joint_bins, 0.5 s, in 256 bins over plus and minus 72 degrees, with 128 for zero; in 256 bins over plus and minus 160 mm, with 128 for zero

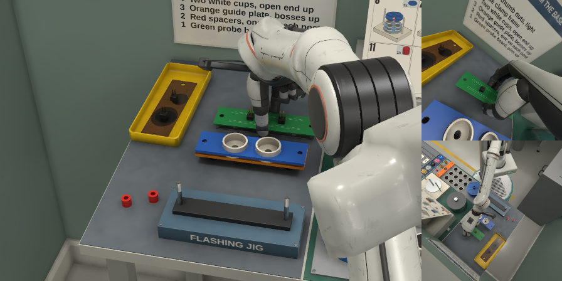R joints 32 31 87 -40 34 37, 667 -417 22, 2 -3 -100, 57 -82 3, 53, tips 22 29 176, 34 103 178, 9 103 178, -14 58 84, -30 57 76. Torso joints 366. Base. Camera -105 412 892, 58 -51 -63, -68 -74 -3

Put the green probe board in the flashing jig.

125 113 136 129 137 123 72 128 128 128 128 128 128 128 128 128 128 129 125 127 129 125 128 128 128 128
